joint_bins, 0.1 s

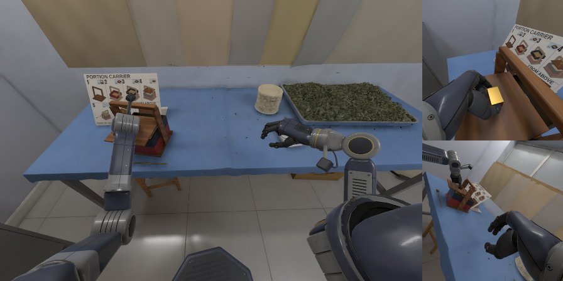R joints 93 37 -54 114 88 -78 -38, 432 -301 985, 44 30 -85, 69 49 53, 26, tips 15 27 124, 23 67 125, 6 67 125, -10 40 66, -22 39 60. L joints 3 43 -13 76 -23 -75 90, 699 232 918, 60 -21 -77, -35 -94 -2, 20, tips 15 -23 124, 14 -71 125, 6 -45 63, -10 -43 56, -22 -41 51. Torso joints 521. Base. Head -12 47. Camera 112 -17 1382, 67 -14 -73, -21 -98 0

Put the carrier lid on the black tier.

128 128 128 128 128 128 128 68 128 128 128 128 128 128 128 128 128 128 128 128 128 128 128 125 134 128 116 127 132 132 12 128 128 128 128 128 128 128 128 128 128 128 128 128 128 128 128 128 128 128 128 128
